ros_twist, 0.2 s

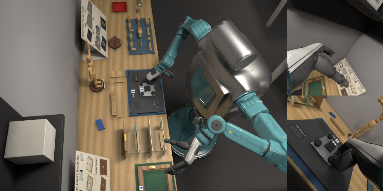R 289 -291 53, -2 0 -100, 100 -9 -2, 5, tips 7 33 123, 16 62 125, 7 44 70. L 510 309 609, 79 -37 -49, -37 -92 11, 96, tips 15 12 123, 21 -106 124, 4 -106 125. Base. Camera 705 472 1591, -19 -40 -90, -92 38 3

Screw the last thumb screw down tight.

right_twist: {linear: {x: 0.000, y: 0.000, z: 0.000}, angular: {x: 0.00, y: 0.00, z: 0.00}}
right_gripper: {position: 0.012}
right_thumb: {thumb_x: 0.004, thumb_y: -0.068, thumb_z: 0.014}
right_index: {index_x: -0.009, index_y: 0.068, index_z: 0.015}
right_middle: {middle_x: 0.000, middle_y: 0.000, middle_z: 0.000}
left_twist: {linear: {x: 0.000, y: 0.000, z: 0.000}, angular: {x: 0.00, y: 0.00, z: 0.00}}
left_gripper: {position: 0.096}
left_thumb: {thumb_x: 0.000, thumb_y: 0.000, thumb_z: 0.000}
left_index: {index_x: 0.000, index_y: 0.000, index_z: 0.000}
left_middle: {middle_x: 0.000, middle_y: 0.000, middle_z: 0.000}
cmd_vel: {linear: {x: 0.000, y: 0.000}, angular: {z: 0.00}}
